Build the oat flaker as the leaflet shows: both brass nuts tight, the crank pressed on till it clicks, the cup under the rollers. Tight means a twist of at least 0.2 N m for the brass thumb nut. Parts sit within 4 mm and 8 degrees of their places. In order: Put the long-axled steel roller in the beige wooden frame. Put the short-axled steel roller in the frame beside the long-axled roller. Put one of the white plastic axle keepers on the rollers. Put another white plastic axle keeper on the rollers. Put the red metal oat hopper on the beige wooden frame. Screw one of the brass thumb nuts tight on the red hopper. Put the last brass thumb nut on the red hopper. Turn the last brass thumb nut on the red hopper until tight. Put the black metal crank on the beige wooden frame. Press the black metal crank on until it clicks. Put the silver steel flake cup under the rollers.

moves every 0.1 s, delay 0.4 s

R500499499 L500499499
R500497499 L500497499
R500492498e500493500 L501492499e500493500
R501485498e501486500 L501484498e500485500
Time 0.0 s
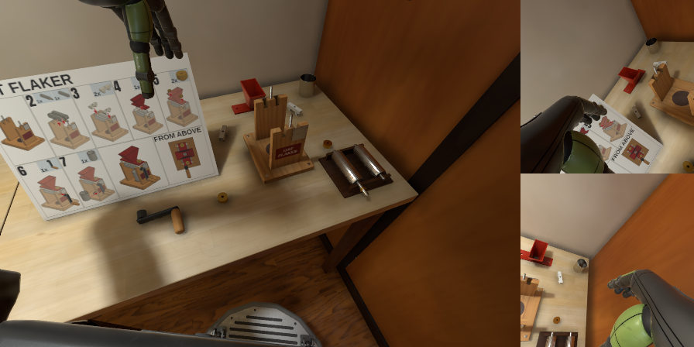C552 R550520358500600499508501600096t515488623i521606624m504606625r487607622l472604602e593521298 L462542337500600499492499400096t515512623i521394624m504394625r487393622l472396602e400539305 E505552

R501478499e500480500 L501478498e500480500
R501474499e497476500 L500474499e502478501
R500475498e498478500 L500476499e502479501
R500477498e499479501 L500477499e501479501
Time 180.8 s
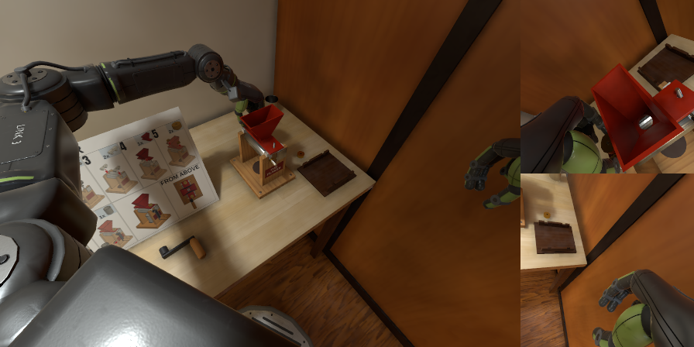C552 R598582307497598482518518597028t515525624i524568625m507569625r490540566l479539559e631538224 L493609388498600502415500447016t515475624i515430626m507457574r490460566l479461559e414553329 E525552

Lt500495500
L500499499t500494500i500501500
hold
Lt500493499
Lt500491499
hold
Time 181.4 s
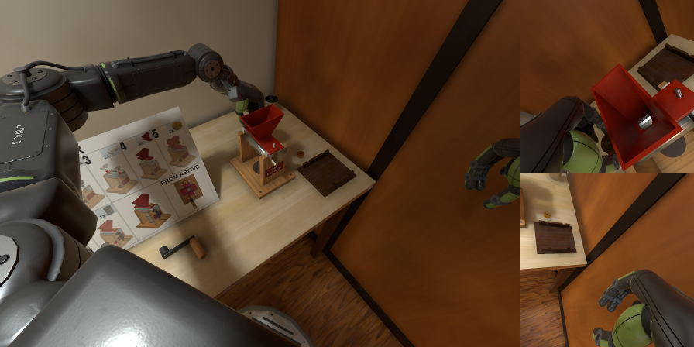C552 R598582308497598482518518597028t515525624i524568625m507569625r490540566l479539559e631538224 L492609388498600502415499447014t515472625i515429626m507457574r490460566l479461559e414553329 E525552

hold
Lt500495498i500503499
Lt503476491i503521494m500500499r500499499l500499499
Lt505460480i506537484m500500497r500500497l501500497
Lt507451471i508544476
Li508542476m500500497r500500497l501499497
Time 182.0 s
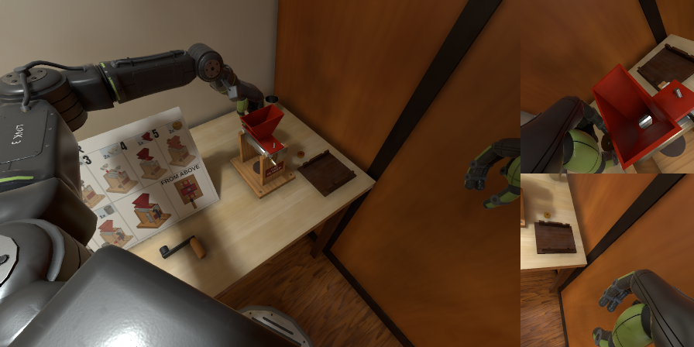C552 R598582308497598482518518597028t515525624i524568625m507569625r490540566l479539559e631538224 L492609388498600502415499447010t515469625i515430625m507457574r490460566l479461559e414553329 E525552

Lm500500497r500500497l501500497
Lm500500497r500500497
Lt508453471m500500497r500500497l500500498
hold
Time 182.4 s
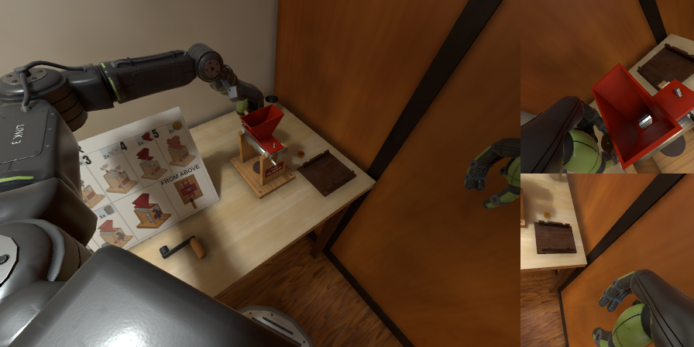C552 R598582308497598482518518597028t515525624i524568625m507569625r490540566l479539559e631538224 L492609388498600502415499447006t515466625i516434625m507457571r490460563l479461556e414553329 E525552

Lm500500497r500499497l500499498
L502499500500501500500
L502499500500505500500m500500497l500499498
L501499500500509500500t508454472m500499498r499499499
L502499500500512500500
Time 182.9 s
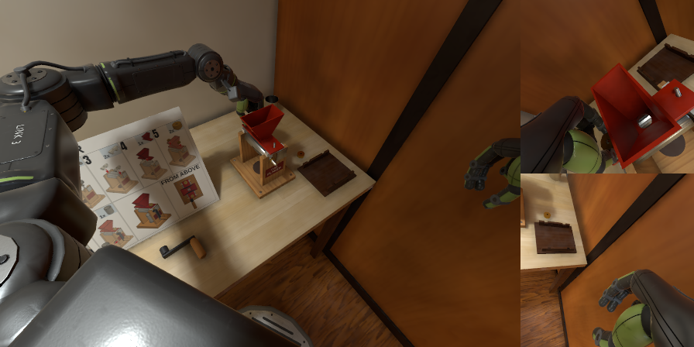C552 R598582308497598482518518597028t515525624i524568625m507569625r490540566l479539559e631538224 L492609388498600502415499447006t514466624i515433625m507457567r491460559l479460554e414553329 E525552

L502499500500511500500
L502499499501506499500t505454472m500499499r500499499l500499499
hold
L502499499500501500500
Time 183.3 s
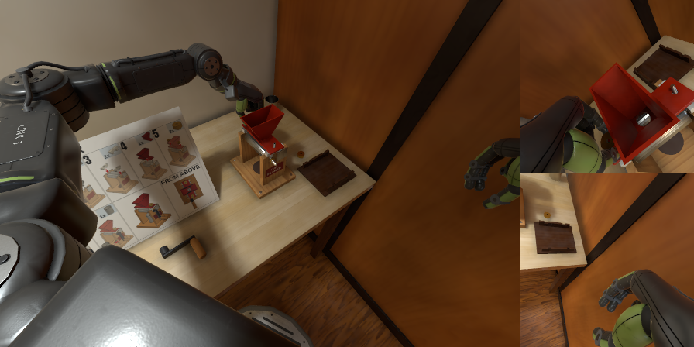C552 R598582308497598482518518597028t515525624i524568625m507569625r490540566l479539559e631538224 L492609388498600501411499455006t516466624i515433624m507456564r490459557l479459552e415554330 E525552

hold
hold
hold
L503499498500501500500
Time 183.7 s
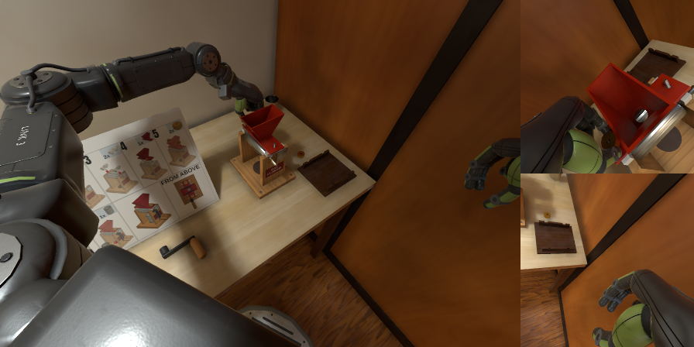C552 R598582308497598482518518597028t515525624i524568625m507569625r490540566l479539559e631538224 L492609389498600502407499462007t518466624i515433624m507455563r490458556l478458551e415554330 E525552

L503499497500502500500t502455472i509543476r500499500
L503499497500503499500
L503499496500503499500
L504499496500503500500
L504499495500503500500
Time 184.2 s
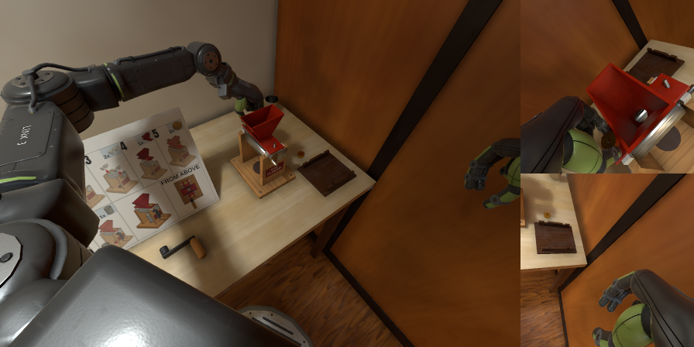C552 R598582308497598482518518597028t515525624i524568625m507569625r490540566l479539559e631538224 L492609388498600502407499463007t518466624i515433624m507455563r490458556l478458551e416554330 E525552

L505499495500503500500
L505499495500503500500t501456474i509545475
hold
hold
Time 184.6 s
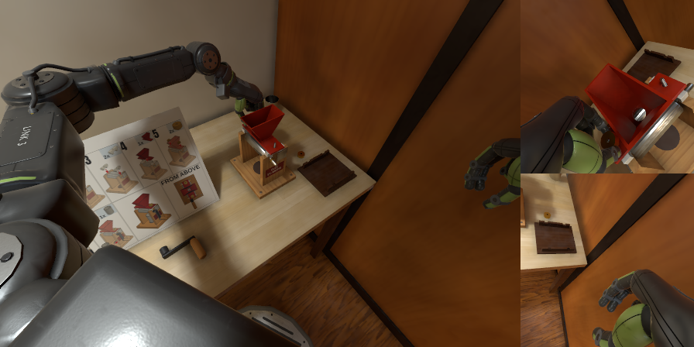C552 R598582307497598482518518597028t515525624i524568625m507569625r490540566l479539559e631538224 L492609388498600502406499466006t518465624i515432624m507455563r490457556l478458551e416554329 E525552

L505499495500502500500
L505499494500503500500
L505499494500504500500
L505499494
L505499493499504500500
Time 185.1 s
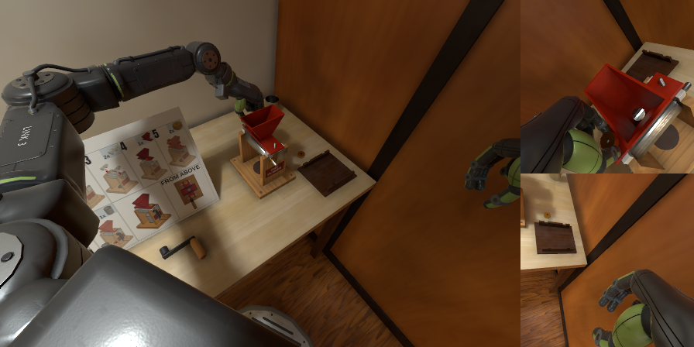C552 R598582307497598482518518597028t515525624i524568625m507569625r490540566l479539559e631538224 L492609388498600502405499468006t517465624i515432624m507455563r490457556l478458551e416554329 E525552

L505499493499504500500
L506499493499504500500e504498502
L506499492500504500500
L506499492500505500500
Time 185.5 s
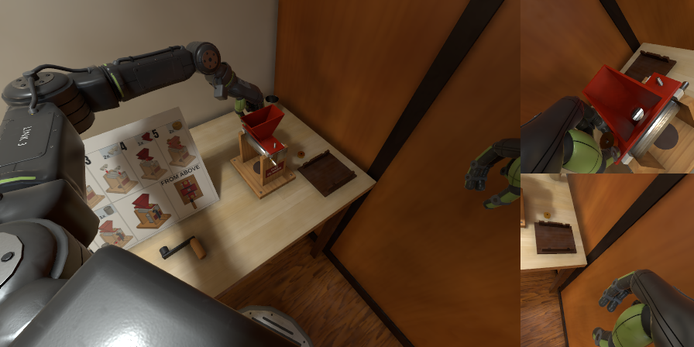C552 R598582307497598482518518597028t515525624i524568625m507569625r490540566l479539559e631538223 L492609387498600503405499470007t516465624i515432625m507455563r490457556l478458551e416555329 E525552

L505499493
L505499495500504500500
hold
Lt507456474i507541477
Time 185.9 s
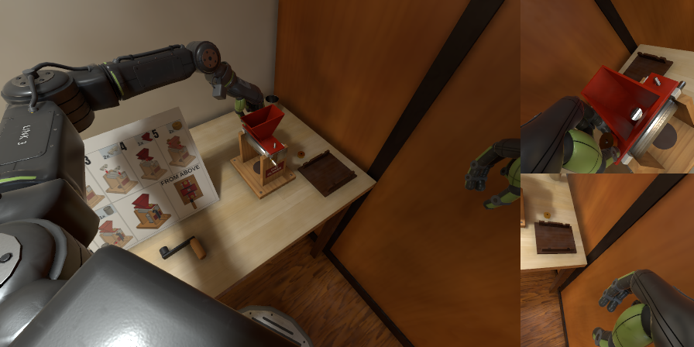C552 R598582307497598482518518597028t515525624i524568625m507569625r490540566l479539559e631538223 L493609386498600502403499474005t513465624i516435624m507455563r490457556l478458551e416554329 E525552

hold
hold
L501498498500500500500
hold
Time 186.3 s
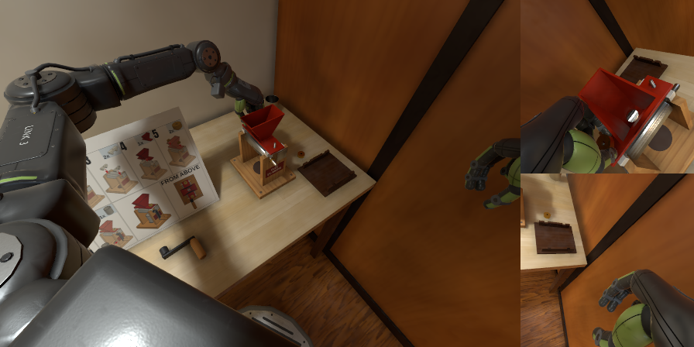C552 R598582307497598482518518597028t515525624i524568625m507569625r490540566l479539559e631538223 L493609386499600499403499475004t511464624i516435624m507455563r490457556l478458551e417554330 E525552

Lt509457474
hold
L500499499500500500500
Lt510458474
hold
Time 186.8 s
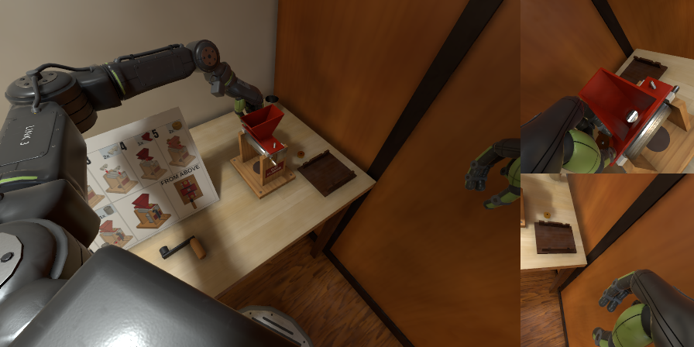C552 R598582307497598482518518597028t515525624i524568625m507569625r490540566l479539559e631538224 L492609386500600497403499474003t510463623i517436624m507455563r490457556l478458551e416554330 E525552

hold
L500499499500500500500t510459475i506541477
hold
hold
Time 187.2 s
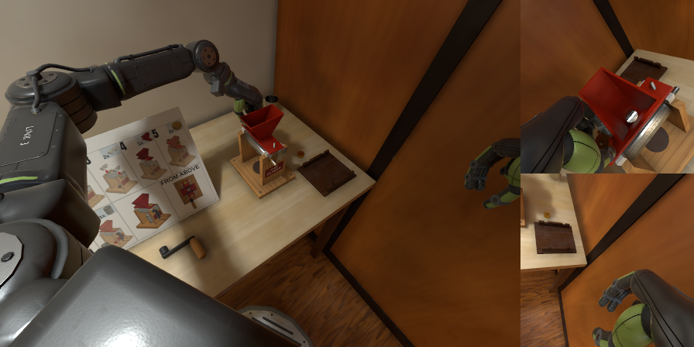C552 R598582308497598482518518597028t515525624i524568625m507569625r490540566l479539559e631538224 L492609386500600496404499473002t511462623i517435624m507455563r490457556l478458551e416555330 E525552

Lt507463476i505527483
Lt507464475i505526483
Lt506469480i504521486m500500501l500500501
Lt503491494i501504498m500500502r500501502l500500503
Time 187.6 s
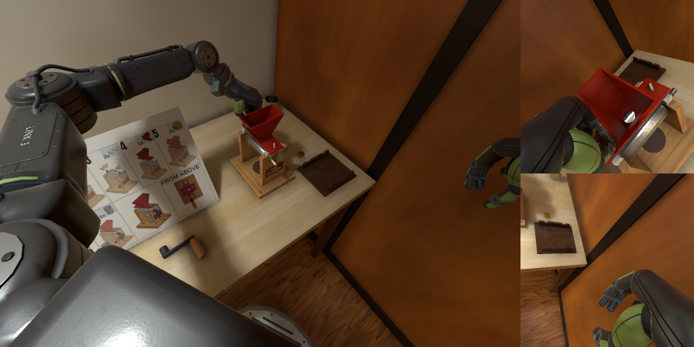C552 R598582308497598482518518597028t515525624i524568625m507569625r490540566l479539559e631538224 L492609385500600493404498472000t514456621i518449620m507455563r490457556l478458551e416555330 E525552

Lt501519502i499482505m500501506r500502507l501502507
Lt500529503i498473506m500501506r500502505l501502504
Lt499526503i497470506m499500506l500501503
Lt500515501i497473503m499500506r500500502l500500502
Lt501504500i497479501m500501505l500500502
Lt501500500i497490499r500500502
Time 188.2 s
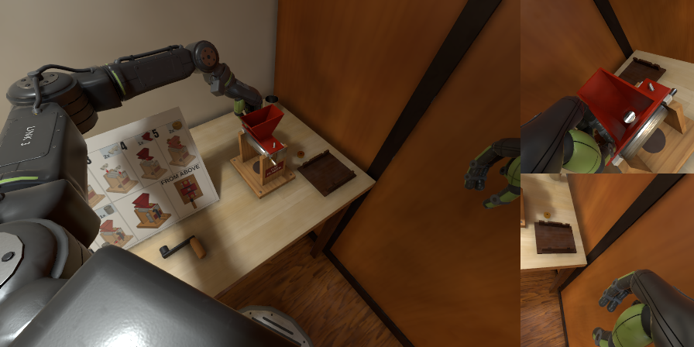C552 R598582308497598482518518597028t515525624i524568625m507569625r490540566l479539559e631538224 L492609385500600493404498472000t515463622i518446621m507456566r490459560l479460555e416555330 E525552

Lt500499500i497497499r500500502l500500501
Lt500498500i498503499r500500502l500500501
Li500506500
Li501507500r500500501
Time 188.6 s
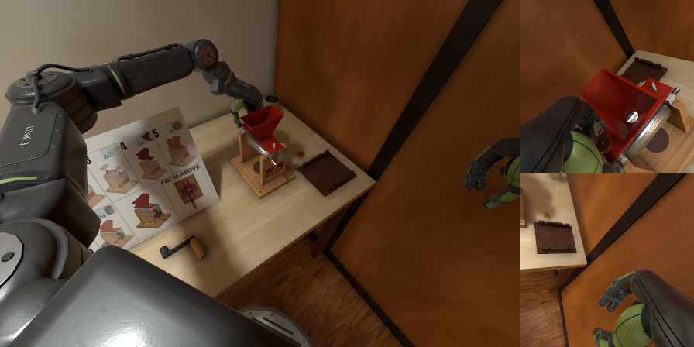C552 R598582308497598482518518597028t515525624i524568625m507569625r490540566l479539559e631538224 L492609386500600495404499473033t515484624i515415626m506456574r490459563l478460558e416555330 E525552

Li501507500l501501501
Li501507500
R497497500 L501498500501499500500t500499501i501508500
R489490503 L504496502502496500500i502508500
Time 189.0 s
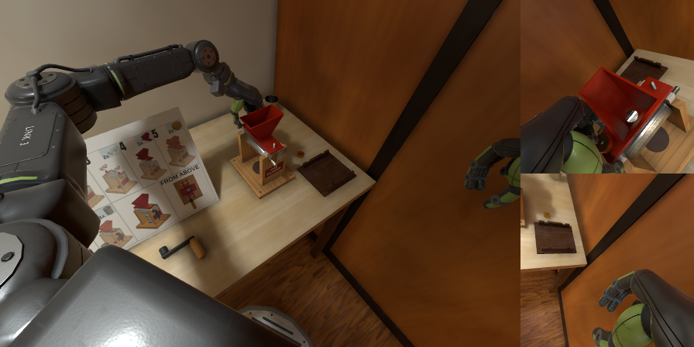C552 R598582307497598482518518597028t515525624i524568625m507569625r490540566l479539559e631538224 L492609386500600495404499473030t515482624i513418625m507457574r490459565l478460559e416555330 E525552

R480481508 L506491503503493500500i502508499
R471474512 L505482504503492500500i501503500
R466469514 L503474504503493500500i500499500
R465468514 L501468502502496500500i500497501
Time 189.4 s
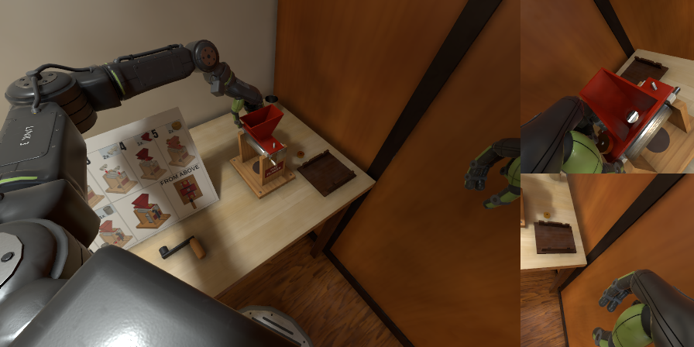C552 R597581308497598482518518597028t515525624i524568625m507569625r490540566l479539559e630537225 L492609386500600496404499471027t515482624i514423625m507457574r490459566l479461560e416554330 E525552

R469471512 L500464500i500498500
R476478509 L500461499
R485486506 L501459498e505483502
R493492502e495492506 L501457498
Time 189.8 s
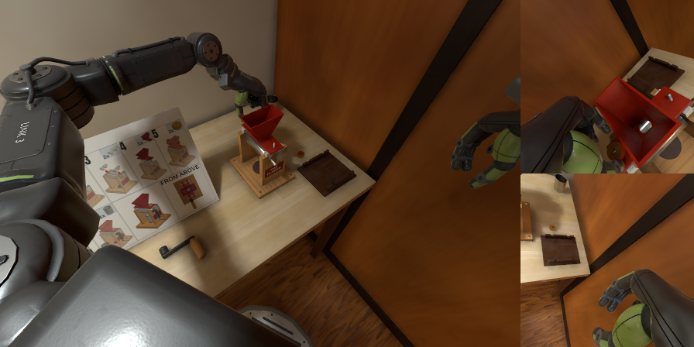C552 R585570314497598482517518597028t515525624i524568625m507569625r490540566l479539559e626529238 L494601388500600500408500462024t515481625i515428625m507457574r490459566l479461560e416550330 E525552

L500459498
L500468498
L501479498
L501489499
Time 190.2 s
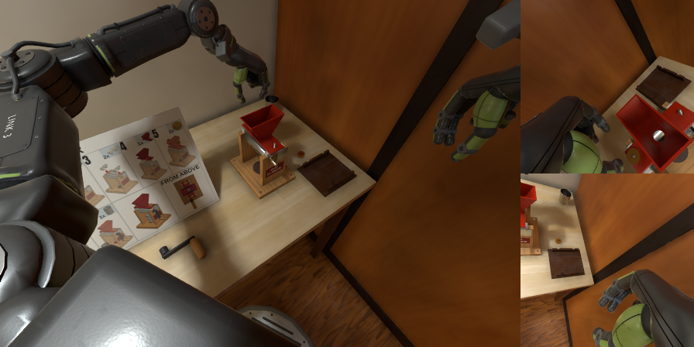C552 R575561318497598482517518597028t515525624i524568625m507569625r490540566l479539559e622524244 L495584388500600501408500461025t515481625i515426625m507457574r490459566l479461560e417543330 E525552

L500496499
hold
hold
hold
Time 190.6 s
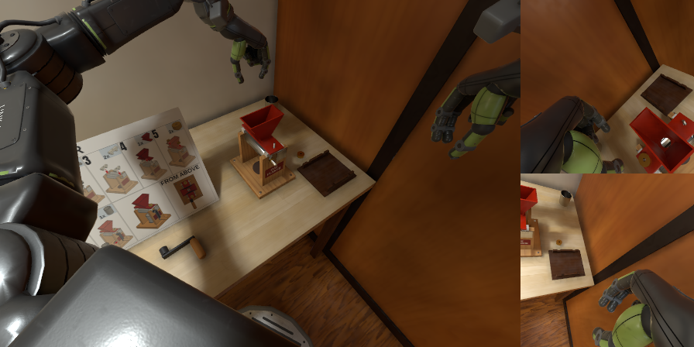C552 R575561318497598482517518597028t515525624i524568625m507569625r490540566l479539559e622524244 L495572388500600501408500461025t515481625i515426625m507457574r490459566l479461560e418540331 E525552

hold
R501499498
L501499498
hold
R500499498
hold
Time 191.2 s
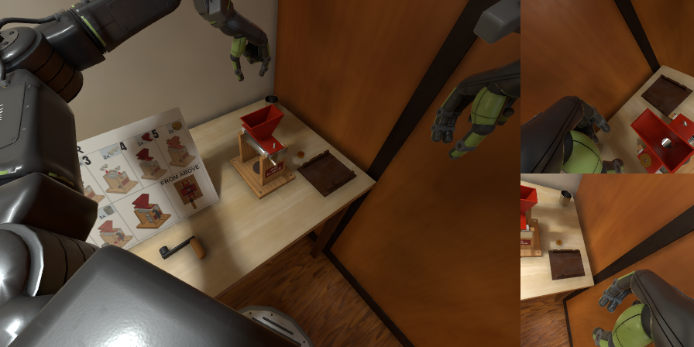C552 R575561318497598482517518597028t515525624i524568625m507569625r490540566l479539559e622524244 L494572388500600500408500461025t515481625i515426625m507457574r490459566l479461560e418540330 E525552

hold
B500500503
B502500511
B503500522
L500499500 B505500533
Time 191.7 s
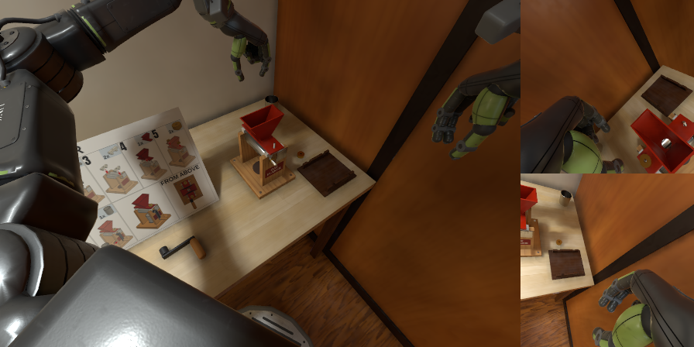C552 R575561317497598482517518597028t515525624i524568625m507569625r490540566l479539559e622524244 L495572388500600500408500461025t515481625i515426625m507457574r490459566l479461560e418540330 E525552

B506500542
B508501550
B509501558
B510501565
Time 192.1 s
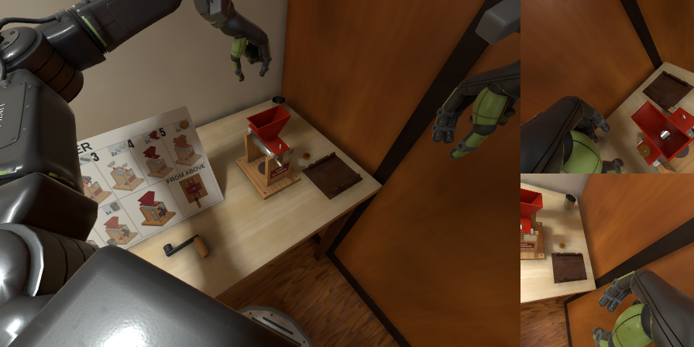C552 R575561317497598482517518597028t515525624i524568625m507569625r490540566l479539559e622524244 L495572388500600501408500461025t515481625i515426625m507457574r490459566l479461560e418540331 E525552

B510501571
B511501574
B511501577
B511501579
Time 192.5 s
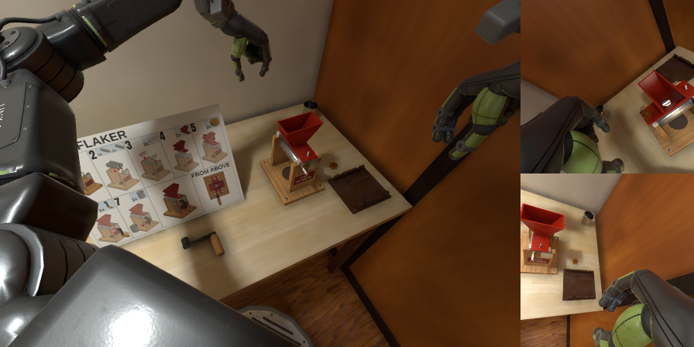C552 R575562317497598482517518597028t515525624i524568625m507569625r490540566l479539559e622524244 L495572388500600500408500461025t515481625i515426625m507457574r490459566l479461560e418540331 E525552

B512501580
B512501577
B511501574
B510501571
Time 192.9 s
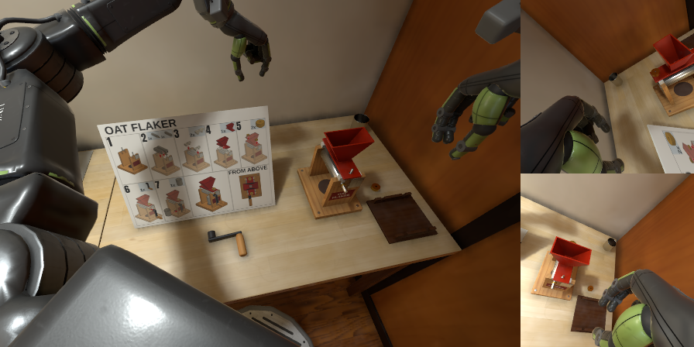C552 R575561317497598482517518597028t515525624i524568625m507569625r490540566l479539559e622524244 L495572388500600500408500461025t515481625i515426625m507457574r490459566l479461560e418540330 E525552

B510501565
B509501558
B507501551
B506500542
